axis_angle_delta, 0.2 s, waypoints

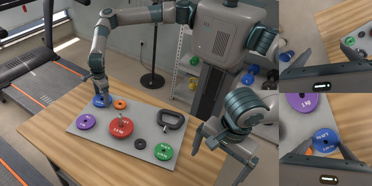R 627 -334 878, 0 0 -100, -16 -99 0, 110. L 687 355 1118, 0 0 -100, 0 -100 0, 128. Base. Camera 1069 415 1698, -52 -52 -67, -72 70 1

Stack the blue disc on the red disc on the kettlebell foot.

right position: 0.0 0.1 1.7; rotation: 0.90 -0.40 -0.19 0.3; gripper: 10.0
left position: 0.0 0.0 0.0
base: 0.0 0.0 0.0
